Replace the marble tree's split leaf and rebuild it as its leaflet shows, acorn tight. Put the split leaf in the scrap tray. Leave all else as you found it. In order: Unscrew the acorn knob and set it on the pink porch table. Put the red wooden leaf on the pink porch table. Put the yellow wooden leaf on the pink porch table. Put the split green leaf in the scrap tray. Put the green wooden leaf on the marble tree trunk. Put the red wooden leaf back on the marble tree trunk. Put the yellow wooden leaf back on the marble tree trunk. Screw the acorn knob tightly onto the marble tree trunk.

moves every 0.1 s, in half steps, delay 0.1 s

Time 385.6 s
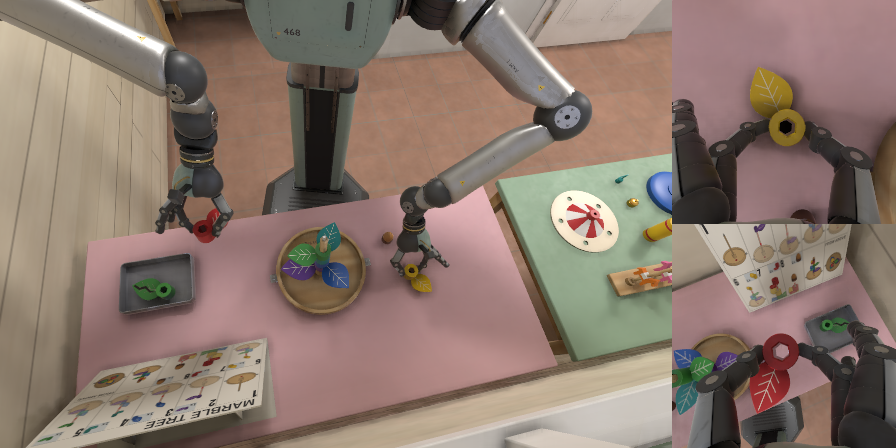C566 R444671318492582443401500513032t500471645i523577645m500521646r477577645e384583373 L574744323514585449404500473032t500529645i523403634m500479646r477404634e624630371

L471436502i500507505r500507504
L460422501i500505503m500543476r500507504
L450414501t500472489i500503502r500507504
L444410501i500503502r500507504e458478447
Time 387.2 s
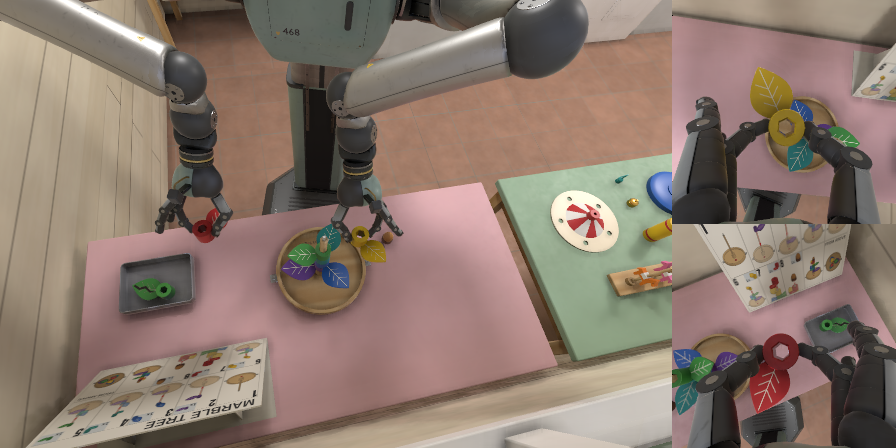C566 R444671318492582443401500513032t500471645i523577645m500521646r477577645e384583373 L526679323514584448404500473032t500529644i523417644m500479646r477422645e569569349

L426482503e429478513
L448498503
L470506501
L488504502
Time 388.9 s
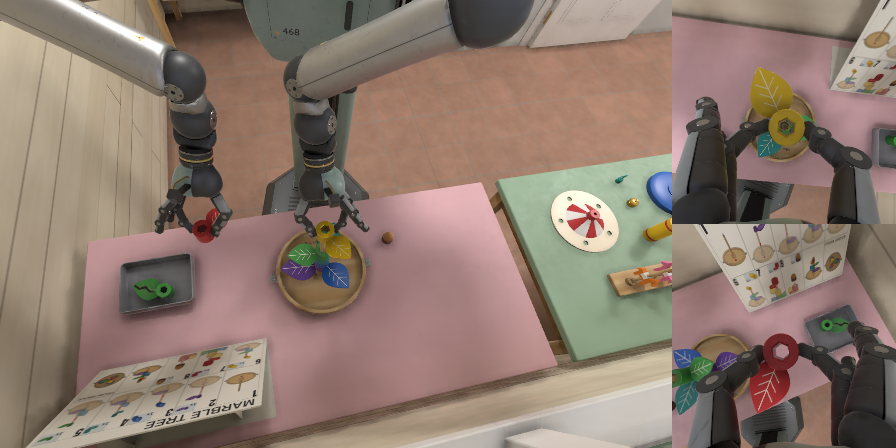C566 R444671318492582443401500513032t500471645i523577645m500521646r477577645e384583373 L509676323513584448403500475032t500529644i523417644m500479646r477422645e552564351

L502528503
L502530503
L501534502
L501542502
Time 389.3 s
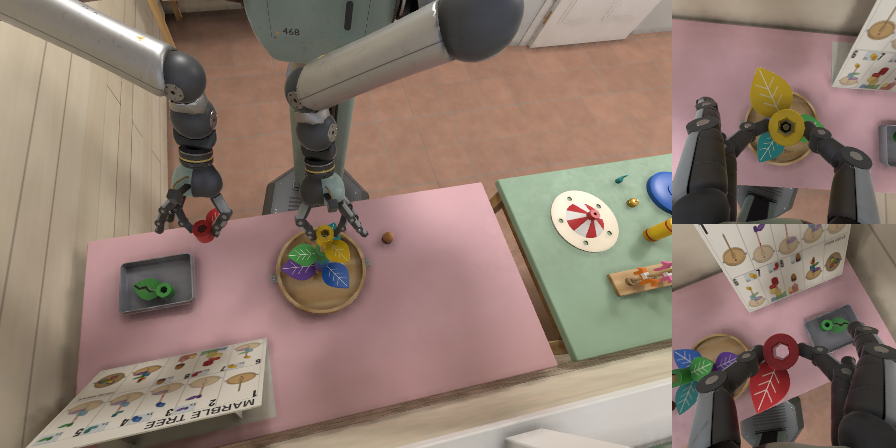C566 R444671318492582443401500513032t500471645i523577645m500521646r477577645e384583373 L509682323513584447402501479032t500529644i523417644m500479646r477422645e550568349

L502552503
L504552502
L503548500
L502536503
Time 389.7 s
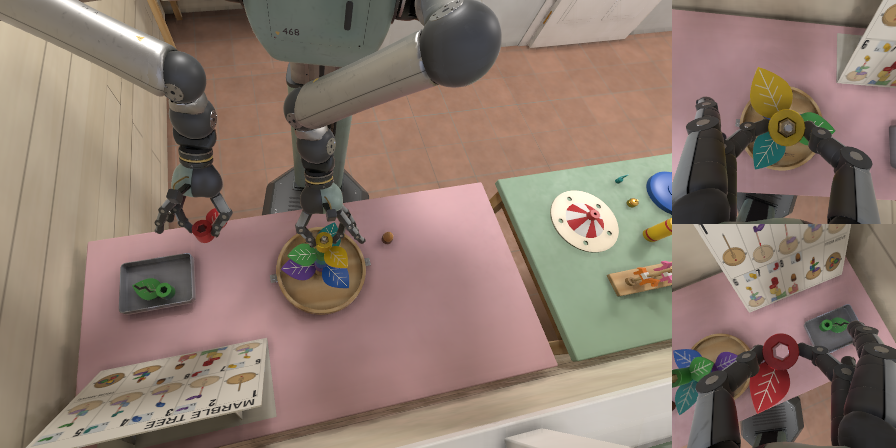C566 R443671318492582443401500513032t500471645i523577645m500521646r477577645e384583373 L509692323513584447402501478032t500529644i523417644m500479646r477422645e547577346

L502524503
L504512502
hold
hold
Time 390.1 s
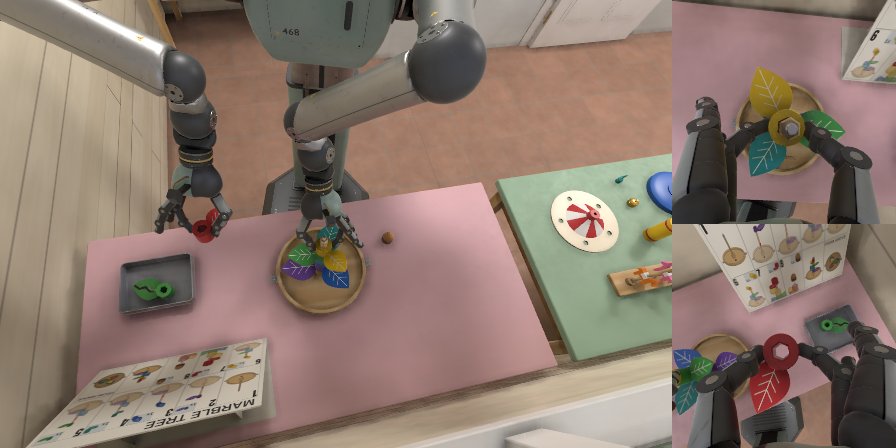C566 R443671318492582443401500513032t500471645i523577645m500521646r477577645e384583373 L509698323512584447402501479032t500529644i523417644m500479646r477422645e545581345

L503500500500498500500t500485496i500497498m500524491
L501500502500496500500t500499500i500499500m500501500
R507498502 Lt500501500m500499500
R514498502
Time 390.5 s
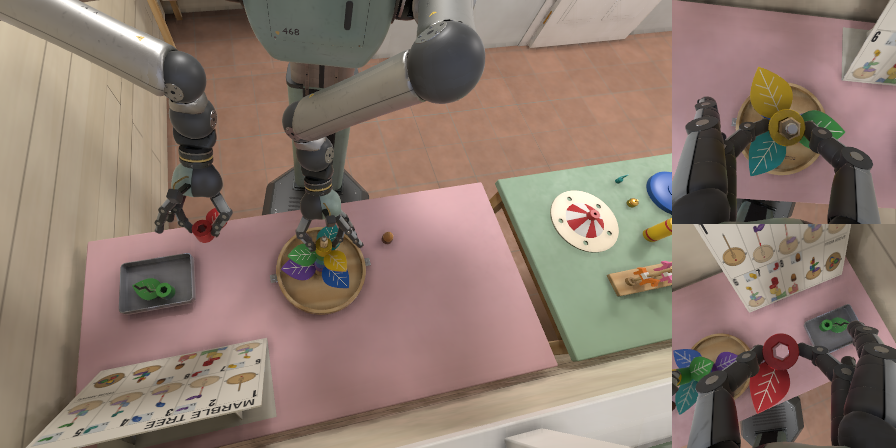C566 R444671318492582443401500513032t500471645i523577645m500521646r477577645e384583373 L509698323513584447403501477035t500530645i523418644m500477647r477422645e544581345

R525498503 Lt500501500
R534498504e535482477 L504496502m500500499r500498499
R542498505500496500500e547468475 L504486502t500505500i500495497m500494500r500493496e504486505
R552496504500494500500e554474472 L501472502t500509500i500489493m500487500r500486492
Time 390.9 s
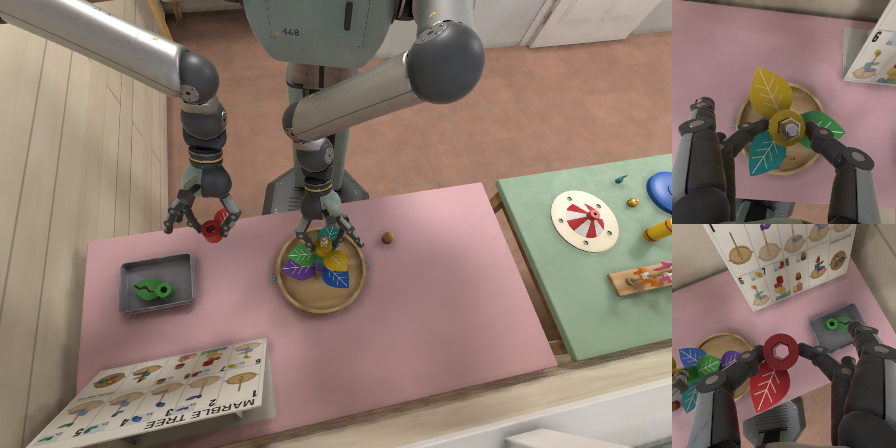C566 R449671318493582443401500513032t500471645i523577645m500521646r477577645e389581369 L509698323513584448403501477038t500532645i523417644m500476646r477421645e545581345

R561496505500492500500 L501454504t500514500i500487491m500486500r500484490
R565498507500492500500 L502442499500498503500t500513500i500493495m500487500r500487491
R566496506500492500500 L508450478501492507500t500512500i500491493m500489500r500489492
R568496505500492500500 L519464457502484512500t500511500i500495495m500489500r500492494
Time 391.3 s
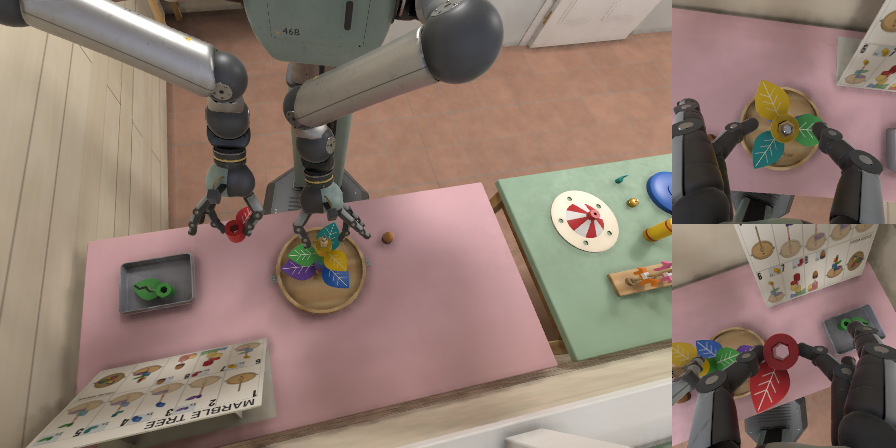C566 R462671319496582443400500507032t500471645i523577645m500521646r477577645e400577363 L509688322513584448403500476066t500544645i523405636m500461646r477405635e547574347

R568498505500492500500e561486477 L536484446505466522500i500494495m500491500r500495496
R567498503500490500500e568470486 L554504449506450531500i500496496m500494500
R568496505500490500500e567474488 L573524473507436538500t500501500r500499499
R567496508500492500500 L584536502508428539500t500499500
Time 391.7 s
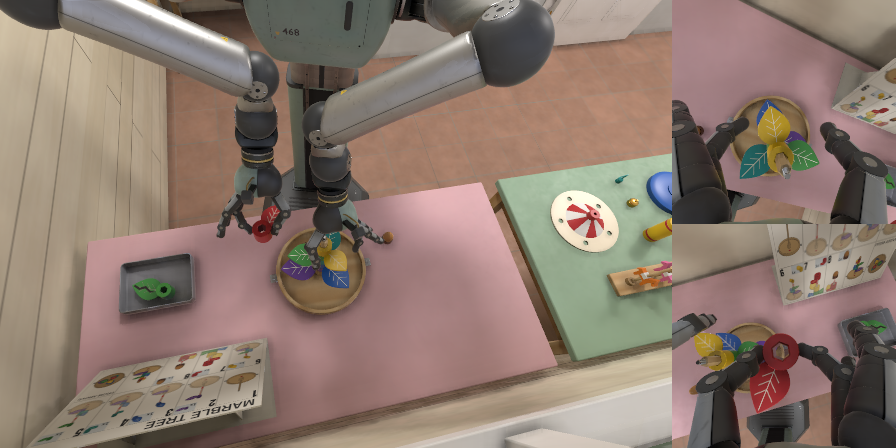C566 R476671319500582443400500500032t500471645i523577645m500521646r477577645e414573358 L518687311512588455416485448084t500553645i523399630m500451647r477398630e562574346

R566498506500492500500 L581544530508424539500i500496496
R565500507500490500500 L574548548510420538500i500496496e594544509
R563502506500490500500t500530488m500459478 L569552560513416536500e594552515
R562504507499492498500 L564552564513416533500e595572519
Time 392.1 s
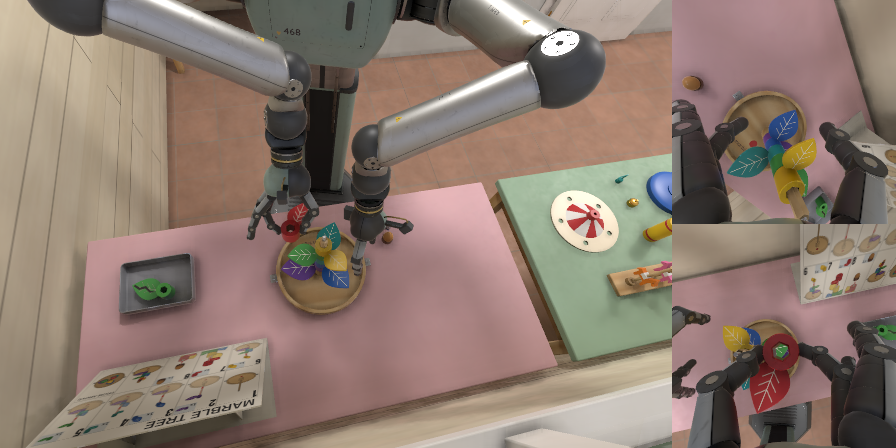C566 R491671320503582443400500494032t500471645i523577645m500521646r477577646e427572355 L535697318508594467467472410083t500552645i523401632m500451647r477398629e585582347

R558506505499492498500 L560552565514416527500e584570522
R554506503500494500500 L556556568514414524500e572560527
R542506505500496500500 L551558567515414522500i500496496e561556528
R532504505 L548564569516412520500e559556532
